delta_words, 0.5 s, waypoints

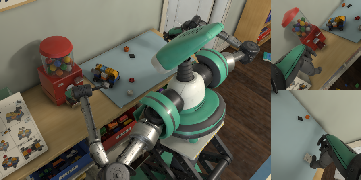R 292 1051 1414, -1 100 0, -86 -1 51, 26, tips 16 18 106, 16 75 108, 6 44 75, -10 40 66, -21 39 59. L -182 961 816, 0 100 1, 45 0 -89, 29, tips 15 -17 124, 15 -77 125, 6 -44 74, -10 -41 66, -22 -39 60. Base. Camera 1140, 5 72 69, 100 -6 0

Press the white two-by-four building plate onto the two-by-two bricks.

R right 28 down 62 away 16 cw 6 open 1t500500500i500500500m500499499r500500500l500500500 L down 1 tipaway 0 open 1t500500500i500501500m501501500r500500500l501500500 B500500500
